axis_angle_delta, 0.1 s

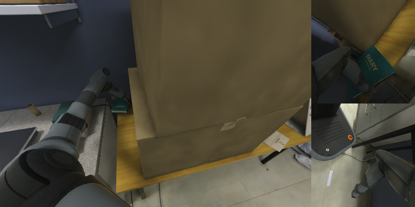R 261 -154 574, 41 -22 -89, -9 96 -28, 96, tips 17 -13 122, 29 106 123, 6 107 125, -18 107 121. L 553 540 807, 11 2 -99, -41 91 -3, 96, tips 17 14 121, 29 -105 123, 6 -102 124, -18 -102 121. Base. Head 29 41. Camera 125 40 1347, 66 36 -66, 48 -88 0

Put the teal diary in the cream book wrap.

right position: 0.0 0.0 0.0; rotation: -0.11 -0.99 0.07 0.1; thumb: 0.0 0.0 0.0; index: 0.0 0.0 0.0; middle: 0.0 0.0 0.0; ring: 0.0 0.0 0.0
left position: -1.6 0.6 3.9; rotation: -0.34 -0.33 0.88 9.5; gripper: 8.6; thumb: 0.0 -2.8 0.4; index: -0.1 1.7 0.4; middle: 0.0 1.4 0.0; ring: 0.0 0.8 0.1
base: 0.0 0.0 0.0
head: -0.2 0.1
